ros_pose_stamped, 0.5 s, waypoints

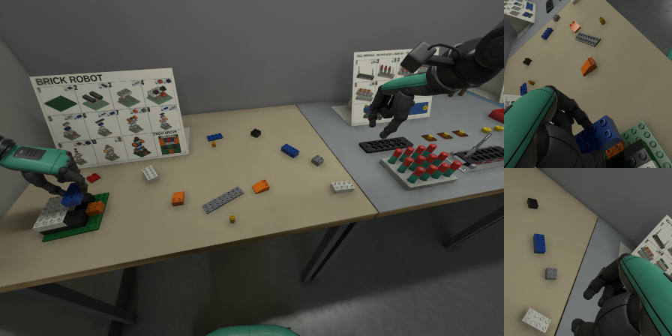R 488 -307 242, 0 -1 -100, 100 10 0, 15, tips 15 25 125, 15 68 125, 6 44 75, -10 40 67, -22 39 60. L 441 437 100, 0 -1 -100, -24 97 -1, 14, tips 15 -27 124, 16 -67 125, 7 -45 63, -10 -42 56, -22 -42 51. Base. Head -2 40. Camera 124 -3 484, 71 -3 -71, -4 -100 0
right_pose: {position: {x: 0.4883, y: -0.3070, z: 0.2425}, orientation: {x: 0.672, y: 0.741, z: -0.002, w: 0.002}}
right_gripper: {position: 0.0155}
right_thumb: {thumb_x: 0.0147, thumb_y: 0.0252, thumb_z: 0.1247}
right_index: {index_x: 0.0147, index_y: 0.0679, index_z: 0.1252}
right_middle: {middle_x: 0.0064, middle_y: 0.0435, middle_z: 0.0747}
right_ring: {ring_x: -0.0100, ring_y: 0.0402, ring_z: 0.0666}
right_little: {little_x: -0.0217, little_y: 0.0392, little_z: 0.0600}
left_pose: {position: {x: 0.4413, y: 0.4365, z: 0.0995}, orientation: {x: -0.122, y: 0.993, z: -0.003, w: 0.002}}
left_gripper: {position: 0.0141}
left_thumb: {thumb_x: 0.0148, thumb_y: -0.0268, thumb_z: 0.1240}
left_index: {index_x: 0.0159, index_y: -0.0674, index_z: 0.1249}
left_middle: {middle_x: 0.0066, middle_y: -0.0446, middle_z: 0.0628}
left_ring: {ring_x: -0.0104, ring_y: -0.0423, ring_z: 0.0561}
left_little: {little_x: -0.0220, little_y: -0.0420, little_z: 0.0508}
base: {forward: 0.0000, left: 0.0000, turn_left: 0.000}
head: {pan: -0.037, tilt: 0.694}

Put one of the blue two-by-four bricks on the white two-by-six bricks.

right_pose: {position: {x: 0.4882, y: -0.3071, z: 0.2425}, orientation: {x: 0.672, y: 0.741, z: -0.003, w: 0.002}}
right_gripper: {position: 0.0157}
right_thumb: {thumb_x: 0.0144, thumb_y: 0.0250, thumb_z: 0.1247}
right_index: {index_x: 0.0144, index_y: 0.0680, index_z: 0.1251}
right_middle: {middle_x: 0.0055, middle_y: 0.0434, middle_z: 0.0741}
right_ring: {ring_x: -0.0101, ring_y: 0.0400, ring_z: 0.0669}
right_little: {little_x: -0.0215, little_y: 0.0392, little_z: 0.0600}
left_pose: {position: {x: 0.4296, y: 0.5088, z: 0.0821}, orientation: {x: -0.126, y: 0.992, z: -0.001, w: 0.000}}
left_gripper: {position: 0.0005}
left_thumb: {thumb_x: 0.0171, thumb_y: -0.0496, thumb_z: 0.1168}
left_index: {index_x: 0.0182, index_y: -0.0456, index_z: 0.1177}
left_ring: {ring_x: -0.0106, ring_y: -0.0425, ring_z: 0.0560}
left_little: {little_x: -0.0214, little_y: -0.0416, little_z: 0.0511}
